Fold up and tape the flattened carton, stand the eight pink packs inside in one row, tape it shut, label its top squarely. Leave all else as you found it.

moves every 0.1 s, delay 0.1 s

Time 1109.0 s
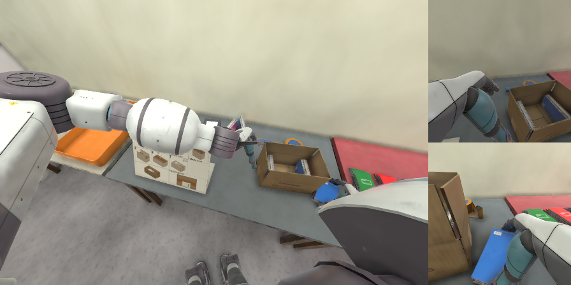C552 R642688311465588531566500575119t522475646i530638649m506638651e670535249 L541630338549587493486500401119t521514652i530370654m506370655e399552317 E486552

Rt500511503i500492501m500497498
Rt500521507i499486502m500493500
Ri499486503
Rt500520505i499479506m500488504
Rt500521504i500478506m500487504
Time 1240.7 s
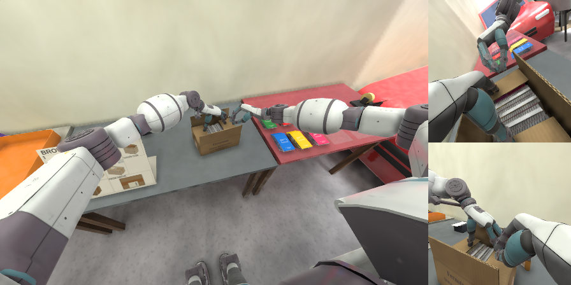C552 R528648404435576494452465581000t521550653i531571655m506567655e639567311 L499662410504600503409505458118t523509653i530371654m506371654e407590310 E486552

R517453489t500472500i499522499 Lt499503499m500499501
R511470494t500483499m500515499 Lt499504499
R504488498t500494500 Lt499505499
Rm500502500 Lt499505498
Lt499506498m500499500
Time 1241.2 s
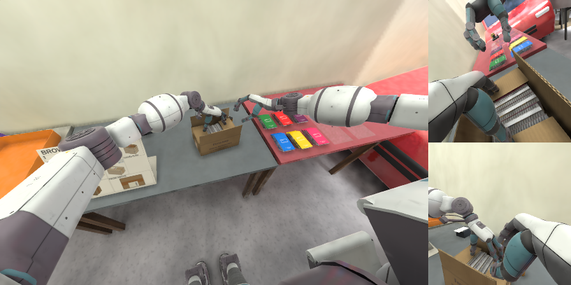C552 R534632400435576494452466581056t521520653i530596654m506596654e647554304 L500662410503600502409503458119t522510653i530371654m506370655e408589311 E486552

hold
Lt499505498m499498500
R497502495501501499500 Lt499506497i500498499m499497499
R491505485504504498500 L499504499t500509494i500493497m499493497
R486507477506506497500 L498505499t500514491i500491495m499489494
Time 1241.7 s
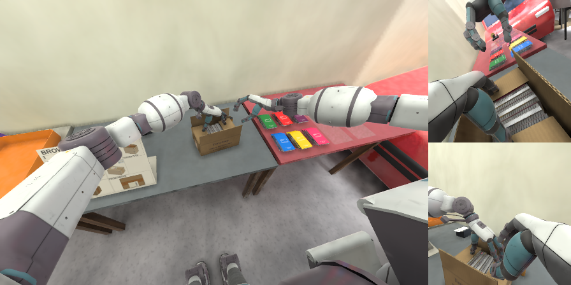C552 R533633399436577495452465581056t521520653i530596654m506596654e647554304 L500662409503600502409503458119t521515651i530372654m506369654e408589311 E486552

R485508473506506497500 L498505499499501501500t499519488i500492495m500485491
R486506476506505498500 Lt499519489i500486491m500484489
R488507478506505498500 Lt501515490i501484489m500487490
R489507480505505498500 L499505500t503513491i501480483m500492493
R489506480505505498500 Lt501509493i501483484
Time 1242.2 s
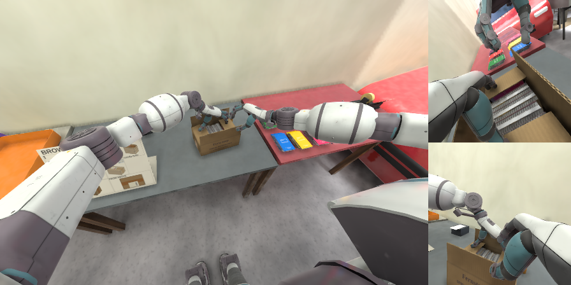C552 R526636387440579510459458581056t521520653i530596654m506596654e652561296 L499663409502600501409502459119t521539636i529355644m505349641e409589311 E486552

R486507477506505497500e502515490 L499504499t501505496i501488487
R480511467508507496500e500516492 L498505499t501503497i500495495
R474512459511509495500e497522494 L498506499500500501500t500496501i500503503m501503501
R472516454512511495500e493530497 L498507499t499488507i499510508m501506502
R472518458511510495500 L498508499499500501500t499484510i499513509m500508503
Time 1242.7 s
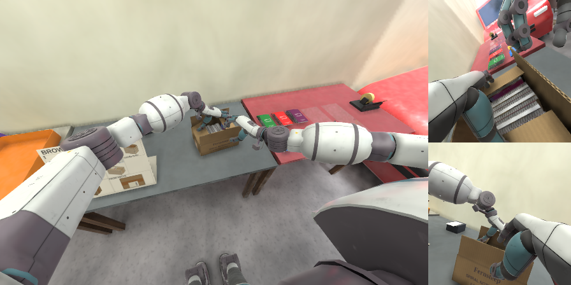C552 R517641371448580530466449579056t521520653i530596654m506596654e653571290 L499664410501600502409502459119t521545631i530344632m505346637e409589311 E486552

R476521469507507497500 L498509500t500485510
R480524482504503498500 L499508501499500502500t501487508i500507504
R484528492502501499500 L499509501t501489507i500504503
R486525500 L499510501t500492505m500504502
R488512511 L499511500t500496503i500501502m500503502
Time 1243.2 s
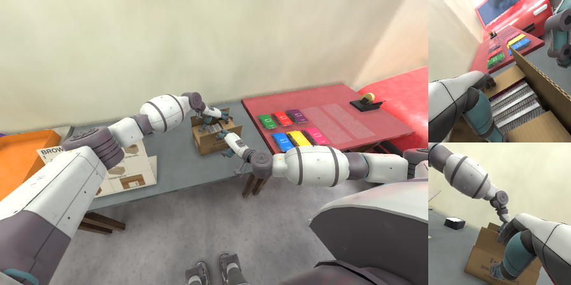C552 R506652360455578542472442576056t521520654i530596654m506596654e646588292 L499665410501600501409501459119t521533638i530355640m506349639e410590311 E486552

R489499520e490503514 L499510500498500502500t500498501i500500501m500501501
R490494525499500500500 Lt501500500i500498500
R491497525 Lt500502499i500497499m500499500
R492501525498500499500 Lt500503498i500496498
R492507525498500499500 Lt500504497i500496498m500499500
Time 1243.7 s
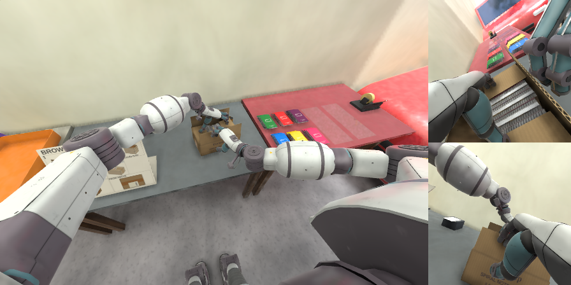C552 R501653369455579541471443577055t521520654i530596654m506594654e640592297 L499666409501600501409501459119t521533638i530353640m505349638e410590311 E486552

R492512524498500499500
R493517522497500499500m499505501 Li500498499
R494522520497500499500m499506502e487506511
R495525517497500499500 L499507501i500501500
R496526514497500499500m499506503 Lt501500500
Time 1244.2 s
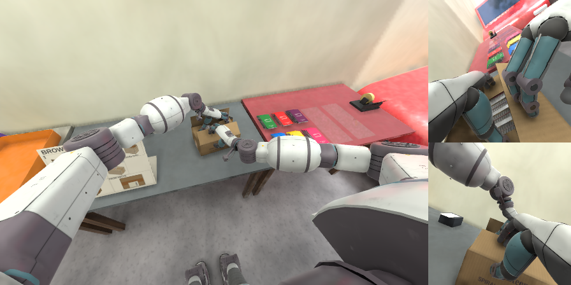C552 R497659380456581539470446579054t521520653i530596654m506594653e634595303 L499666410501600501409501459119t521535636i530349638m505350638e410590311 E486552

R498523510497500499500m499507503 L499503500
R499515506m499506502 L499490500t500499501m500499501e496489503
L499475501i500501501e492482505
Rm500500501 L499465501t500504498i500496498m501497499e491479505
Rm500498501 L500469500t500503499m500498499
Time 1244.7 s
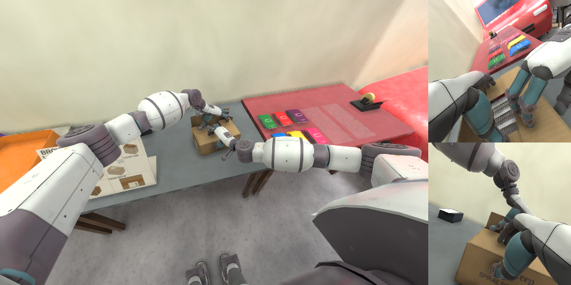C552 R496665382457582538470447580058t521520653i530596654m506601655e630598304 L499659409499600500409500459119t521535637i530351639m505349639e408587312 E486552

L500482500t500503500i500497498
Rm500497501
Rm500496500 L499502501
Rm499495500 L500501502500500500500
Rm499494500 L500495501t500497503i500502502m500502502
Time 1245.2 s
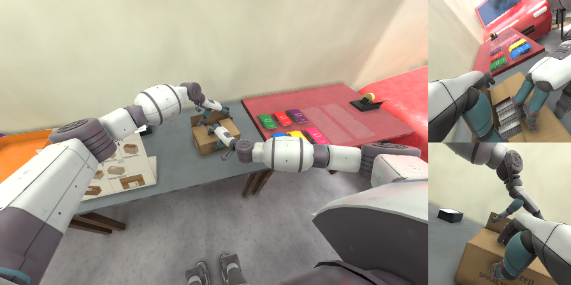C552 R496665382457582538470447579058t521520653i530596654m506600655e630598304 L499653409499600500409499459119t521538637i530348637m506347638e406583313 E486552

L500479500t500493505i500505505m500505505
Rm500493500 L498464501500498499500t500490506i500508507m500509507
Rm500493499 L493461502499491497500t500489506i500510508m500510508e483480499
Rm500493499 L488471501497484495500i500511508m500511508e478485495
L484483502496480493500i500512508m500511508e475493490
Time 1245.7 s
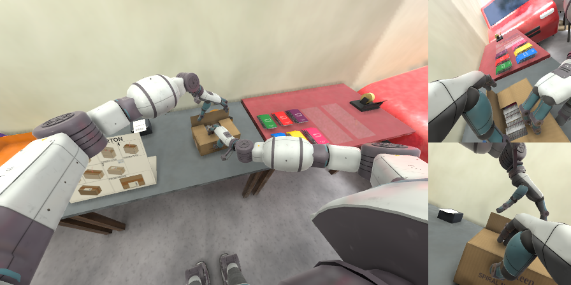C552 R496665383457582538470447579057t521520654i530596654m506599655e630598304 L497639410501600499413501451119t521527644i530356645m506356646e402577313 E486552

Rm500492498 L482496502495477492500t500498501i500512507m500512507e475501488
L481500502496476491500t500497502i500512506m500512505e475503486
Rm500491498 L481499502496476492500t500495503i500512503m500512502
Rm499490498 L481498502496476492500t500492505i500512502m500511501
L482500501496476492500t500491505i500510500m500511500
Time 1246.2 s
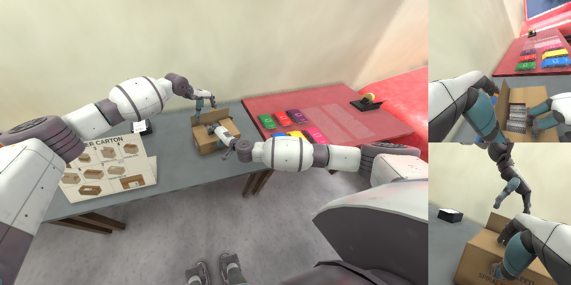C552 R496665383457582538470447579058t521520654i530596654m506599655e630598304 L488635410517599496441506420119t521520648i529377656m506375654e389576307 E486552

Rm499490498 L482501501496476492500t500490504m500511500
Rt501500499m500489498 L482500501496476492500t500489503i501505499m500511500
L482499501496476492500t500490501i500507499m500511500
Rm500488498 L482500501496475492500t500491500i500510500m500510500
Rt500502500i500499500m500495499 L483501501496475492500t500491500i500510500m500505500e490510488
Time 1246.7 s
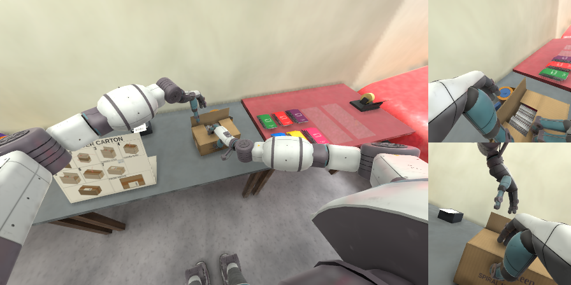C552 R496665383457582538470447579058t521519653i530596654m506599654e630598304 L479635411533595499482505402094t521505653i530389654m506392655e380579299 E486552

Rt500505500i500497500m500497500 L483504501496476493500t500490500i500505500m500504500
Rt500506500i500496500 L484512500496479493500t500490500i500503500
Rm500497500 L488523499497482494500m500501500
Ri500499500 L494533498t500495501i500505500m500503500
Rt500501500i500501500 L500534495500497500500t500499500i500501500m500500499
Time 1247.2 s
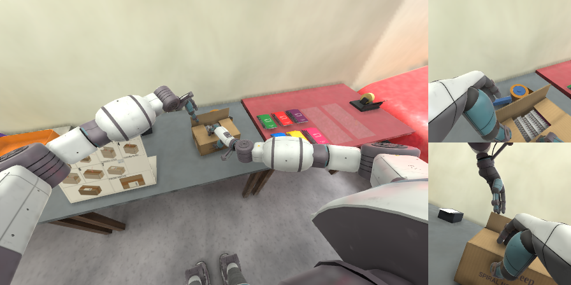C552 R496665383457582538470447579054t522522653i530593654m506601655e630598304 L472641411543590508520499402075t521491653i530397655m506397655e377587293 E486552

Ri500502500m500497500 L505520487501499501500t500497500m500499500e498511492
Rt500499500 L509506478502501500500t500497500i500501500m500501500e492505489
Ri500502500 L510503474502504500500t500501500i500499500m500500501e490504488
Rt500499500 L512508475502507501500t500499500e492505489
L518510479502508501500m500499500
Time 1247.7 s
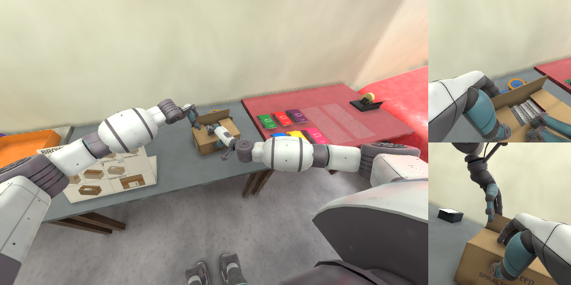C552 R496665383457582538470447580056t522521653i530595654m506601655e630598304 L475648402543590510518502402073t521489654i530395655m506397655e375593288 E486552

Rt500501500 L521513482501509500500
Rt500502500i500499500m500497500 L519521485501510499500
Rt500503500i500498500 L511526487501511499500t500499500i501504500m501504500
L505529490501510500500m501506500
Ri500499500 L501527495500508500500m501508500
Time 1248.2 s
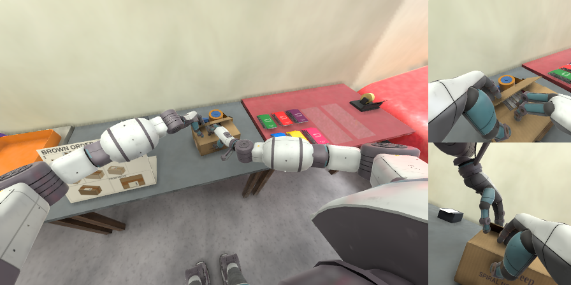C552 R496665383457582538470447580055t522522653i530594654m506601654e630598304 L480655395543590509503508400073t522488654i530397654m506392654e374597285 E486552

Rt499500500i500501500 L501519498499505499500i500499500m501508500
Rt500499500 Lm500508500
Li500501500m500502501
Rt500499500i500501500 Lt499495500i500503500
Lt499492499i500505500m499502500
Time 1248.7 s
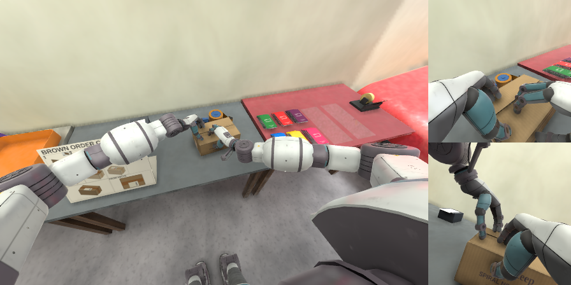C552 R496665383457582538470447580056t521522653i530595654m506601654e630598304 L480659394544590507498509400071t523488654i530398654m507395654e373598283 E486552

hold
Li500502500m499504500
Rt500501500i500499500 Lt499498500i500499500m500505501
Rt500502500 Lt499500500i500498500
R501496499 L502499500t499502500i500497500e499493504
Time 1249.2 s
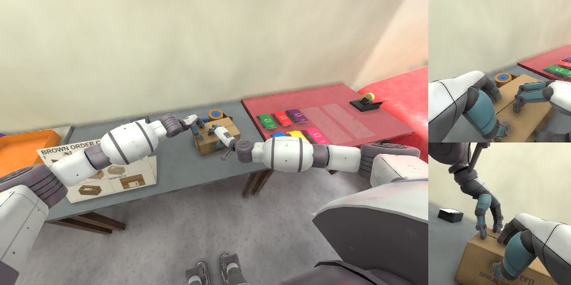C552 R496665383457582538470447580056t521522653i530595654m506601654e630598304 L480659394544590507498509400065t523483653i530401654m506395654e373598283 E486552

R502480496 L502483500m500503500
R503466494t500499500 L501468500t499503500i500498500
R503461492t500497500i500502500m500495500e512475504 L501460500t499504500i500498500m499501500
R503461491e511475504 L501461499i500498500m499501500
R503461491m500499500e511476502 L500460500
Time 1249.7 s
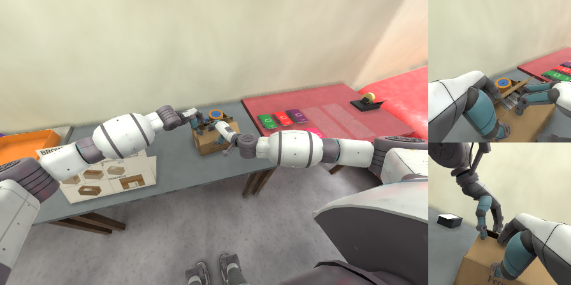C552 R497651379457582537470448580054t521521653i530595654m506597655e634591304 L481645393544590507498508400068t522486653i530398654m506397654e371592284 E486552

R502470494 L500470500
R501486497 L500486500
L500500500
hold
hold
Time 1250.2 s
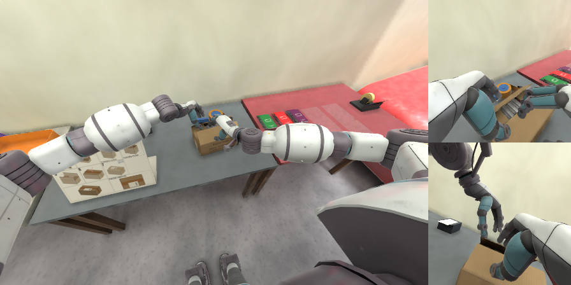C552 R498641377457582537470448580056t521520653i530596654m506596655e638584305 L481635393544590506497508400070t522487653i530397654m505397654e369586286 E486552

R500501500
hold
R500502499 L501502499
hold
hold
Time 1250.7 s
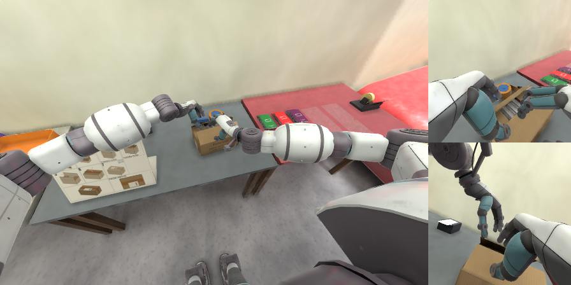C552 R498642377457582537470448580056t521520653i530596654m506596655e638584305 L481636393544590506497508400070t522487653i530397654m505397654e369586286 E486552

R501501500
hold
R500498500
R500486500
R500473500
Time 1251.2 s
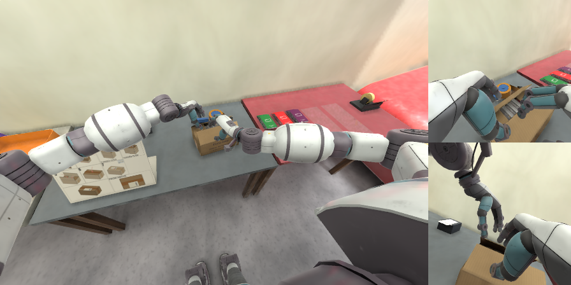C552 R498641377457582537470448580056t521520653i530596654m506596655e638584305 L481636393544590506497508400070t522487653i530397654m505397654e369586286 E486552

R500466500
R499467500e504482505
R500480500
R500493500
hold
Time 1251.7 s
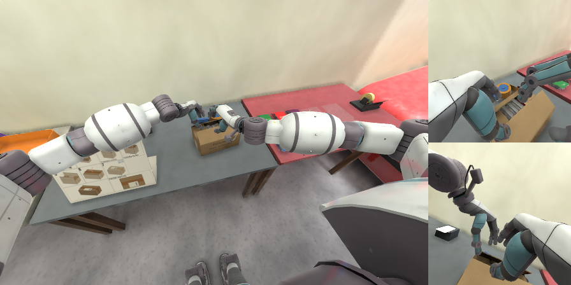C552 R498627377457583537470449580056t521520653i530596654m506596655e640577306 L481636393544590506497508400070t522487653i530397654m505397654e369586286 E486552

R500500500 L500501500
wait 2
R500500500
hold
R500499501
hold
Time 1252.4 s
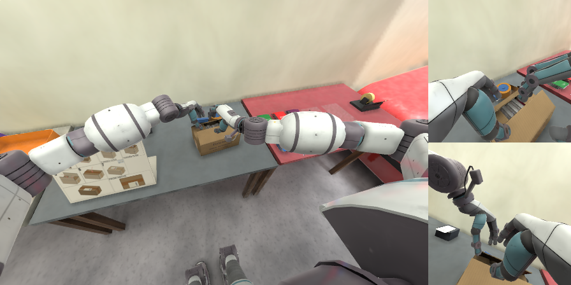C552 R498627377457582537470449580056t521520653i530596654m506596655e640577306 L481636393544590506497508400070t522487653i530397654m505397654e369586286 E486552

R500500500
hold
B502500503
B507499514
B515498529
B522496544
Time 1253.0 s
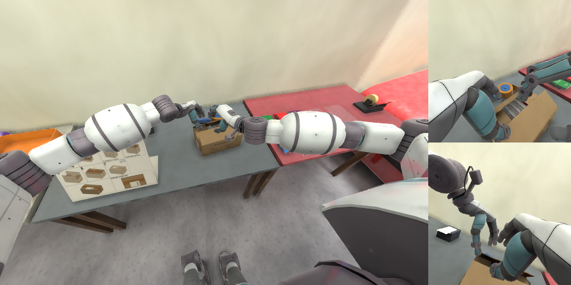C552 R498626378457582537470448580056t521520653i530596654m506596655e640577305 L481636393544590506497508400070t522487653i530397654m505397654e369586288 E486552

B529495555
B534495565
B538495572
L499500500 B539495576
B539495575
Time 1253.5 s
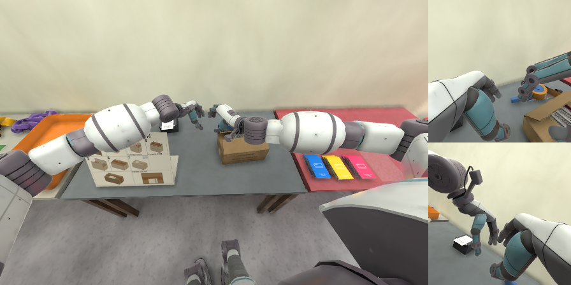C552 R498626377457582537470448580056t521520653i530596654m506596655e642577300 L481636393544590506497508400070t522487653i530397654m505397654e371586288 E486552

B537495571
B533495564
B528496555
B521497542
B514498527
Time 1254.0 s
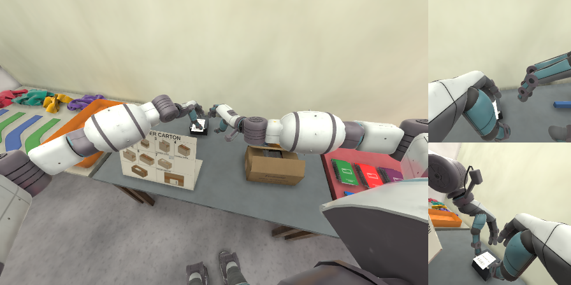C552 R498627377457583536470449580056t521520653i530596654m506596655e641577302 L481636392544590506497508400070t521487653i530397654m505397654e370586286 E486552

B506499512
hold
hold
hold
hold
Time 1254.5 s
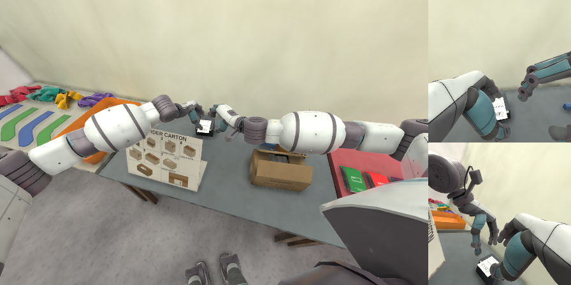C552 R498626378457582537470448580056t521520653i530596654m506596655e639577307 L481636393544590506497508400070t521487653i530397654m505397654e369586286 E486552

hold
hold
hold
hold
hold
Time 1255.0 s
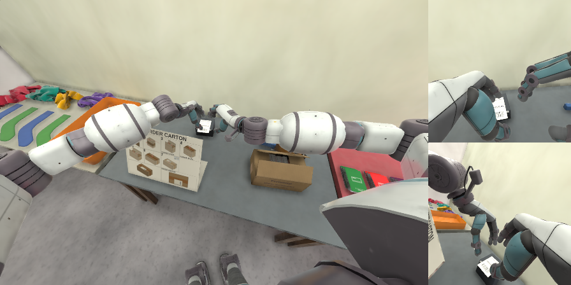C552 R498626377457582537470449580056t521520653i530596654m506596655e640577306 L481636393544590506497508400070t521487653i530397654m505397654e369586286 E486552

hold
hold
Re500491505
Re499485508
Re499484508
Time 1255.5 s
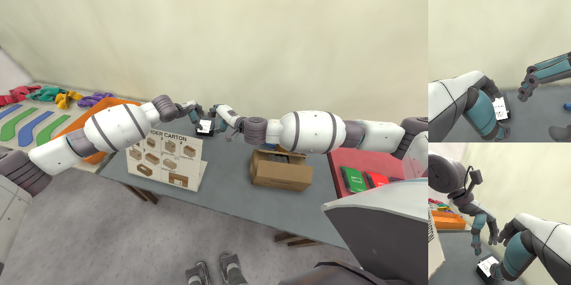C552 R498626377457582537470448580056t521520653i530596654m506596655e640575307 L481636393544590506497508400070t521487653i530397654m505397654e369586286 E486552

Re498485508
Re498485508
Re498484508
Re497484508
Re497484508
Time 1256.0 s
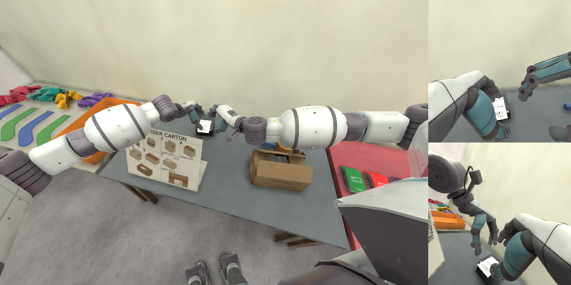C552 R498626377457582537470448580056t521520653i530596654m506596655e639568311 L481636393544590506497508400070t521487653i530397654m505397654e369586286 E486552

R500500500e497485508
Re497486507
hold
hold
hold
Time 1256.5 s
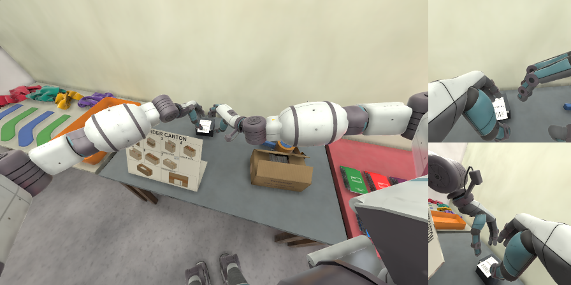C552 R498626378457582537470448580056t521520653i530596654m506596655e638561315 L481636393544590506497508400070t521487653i530397654m505397654e369586286 E486552

hold
hold
R502501501500498499500
R514505503502490497500
R528510506503481494500t500505500i500497500m500498500
R537513507503475493500t500501500i500499500e525482474
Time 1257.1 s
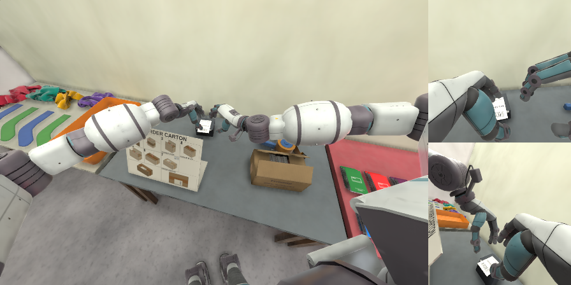C552 R502628378457583534461448576056t521520653i530596654m506596655e640560313 L481636393544590506497508400070t521487653i530397654m505397654e370586286 E486552

R539512507503474493500t500502500i500499500m500499500e520483478
R538513507503474493500t500508499i500495499m500497499
R536513508503474493500t500501500i500499500m500499500
R535514507503474492500t500505500i500496500m500498500
R536513507503474492500t500496501i500501501m500500501
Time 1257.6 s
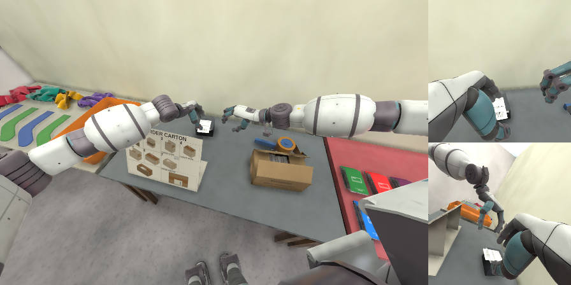C552 R520635381456587520425452546046t521526653i530592654m506593654e649553302 L481636393544590506497508400070t521487653i530397654m505397654e369586286 E486552

R536513507503474492500
R536514507503474492500i500502500
R536514507503474492500
R535513508503474491500
R534512508503474491500
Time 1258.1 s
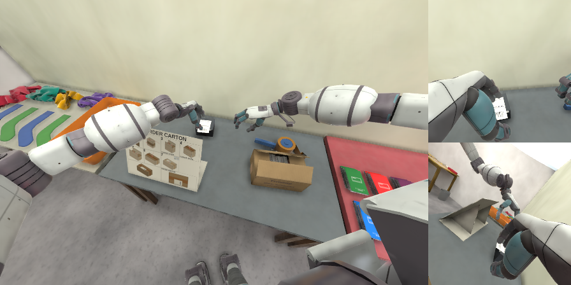C552 R539642384462592507408462503050t521523654i530593654m506593655e648553304 L481636393544590506497508400070t521487653i530397654m505397654e369586286 E486552

R534513507503474491500
R534513507503474491500
R534513507503474491500
R534513507503474491500
R533514506503475491500
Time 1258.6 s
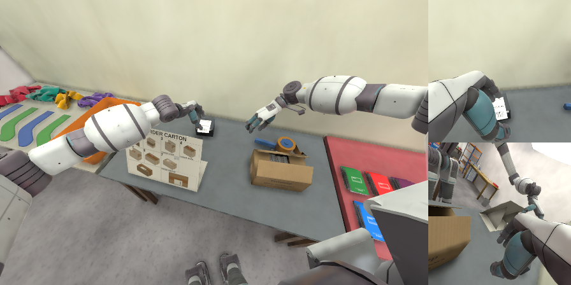C552 R558649387475597499412476458050t521523654i530593654m506593655e640554313 L481636393544590506497508400070t521487653i530397654m505397654e369586286 E486552

R533514506503475490500e479498521
R534514505503474490500e479497520
R533513506504474491500
R534514505504474491500
R534514505504474490500
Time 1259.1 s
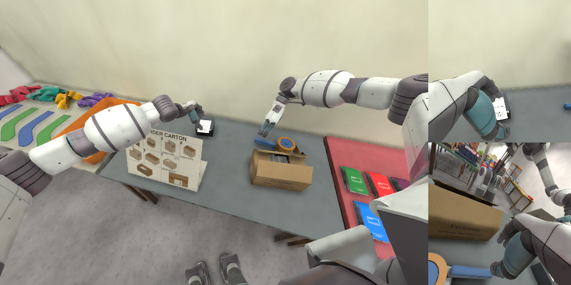C552 R576656390490599498438492422050t521523654i530593654m506593655e631555323 L481636393544590506497508400070t521487653i530397654m505397654e369586286 E486552

R531513505503476491500
R520508504502484494500
hold
hold
hold
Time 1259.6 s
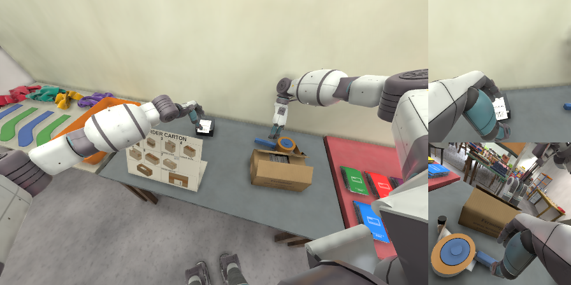C552 R587661392499600500462500408050t521523654i530593654m506593655e626555327 L481636393544590506497508400070t521487653i530397654m505397654e369586286 E486552

R502520495500499499500
R503538491
R503548492500499499500
R501543499e486519507
R500536501e485516508
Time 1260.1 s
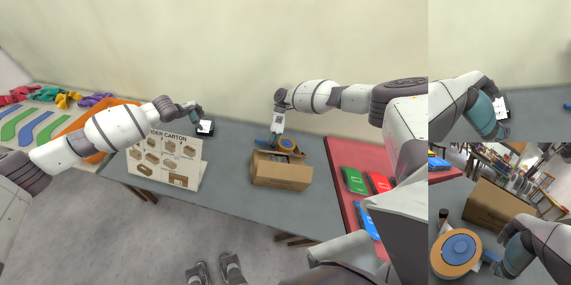C552 R588675389501600500463500407050t521523654i530593654m506593655e623561328 L481636393544590506497508400070t521487653i530397654m505397654e369587286 E486552

R500528500
R500515499
hold
hold
Rt500503499i500499500m500497499
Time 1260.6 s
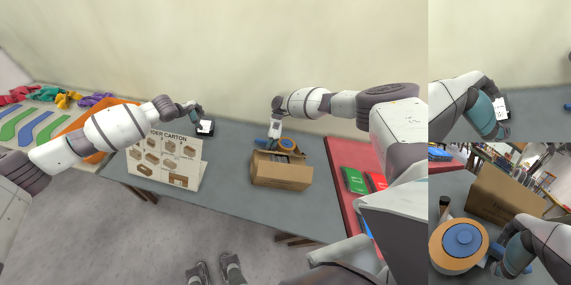C552 R588685389501600500463500407050t521523654i530593654m506593655e619566330 L481636393544590506497508400070t521487653i530397654m505397654e369586286 E486552

R500501500t500507499i500495500m500494499
Rt500506500
Ri500495500m500496500
Rt500503500i500496500m500496500
Rt500504500i500496500m500496500
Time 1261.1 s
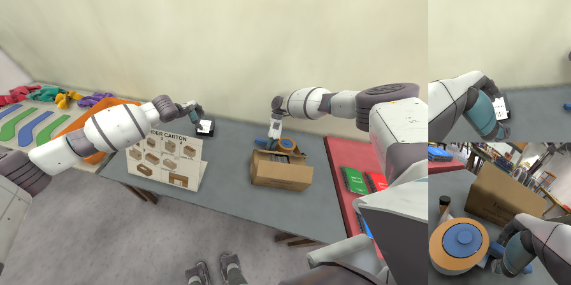C552 R588685389501600500463500407038t522529653i530588654m506587654e619567330 L481636392544590506497508400070t521487653i530397654m505397654e369586286 E486552

Rt500504500i500496500m500496500
Rt500504500i500496500m500496500
Rt500504500i500496500m500496500
Rt500504500i500496500m500496500
Rt500504500i500496500m500496500
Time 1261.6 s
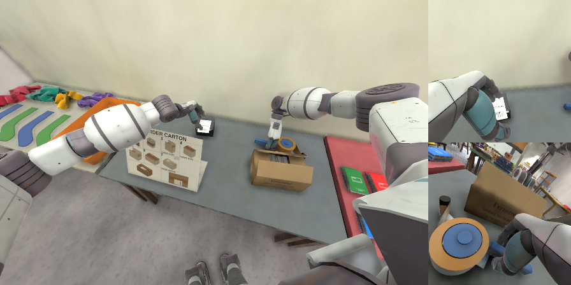C552 R588685389501600500463500407026t522535653i530582654m506581654e619567330 L481636392544590506497508400070t521487653i530397654m505397654e369586286 E486552

Rt499504500i500496500m500496500
Rt499504500i500495500m500496500
Rt499500500i500495500m500501500
Rt500505498i500497499m500499499
Rt501516495i500492497m500496498
Rt503527491i500485494m500492497
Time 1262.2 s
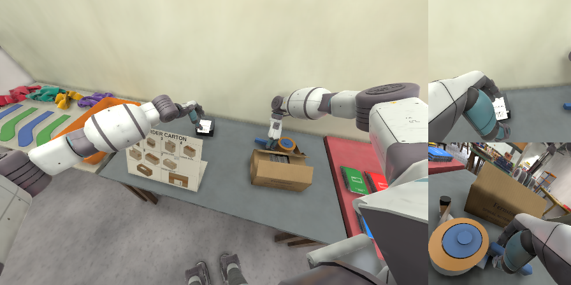C552 R588685389501600500463500407020t521537654i530577655m506578654e619566330 L481636393544590506497508400070t521487653i530397654m505397654e369586286 E486552

Rt503529490i500483494m500491497
hold
R500498500i499483494m501491497
R500495500500500501500
R502484500503500507500
R503473499506500514500
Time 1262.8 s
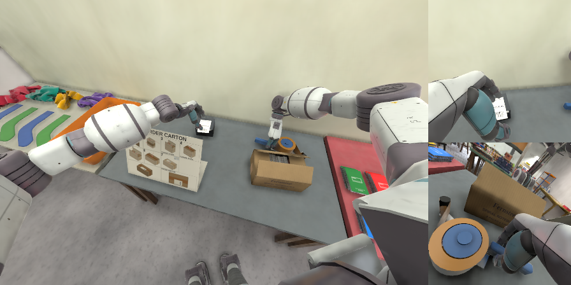C552 R588684389499600500463500407016t521540653i529576654m506577654e619566329 L481636392544590506497508400070t521487653i530397654m505397654e369586286 E486552

R505467498507500517500
R504467497507500518500
R504468498507500518500
R504469499508500518500
R503471499508500518500
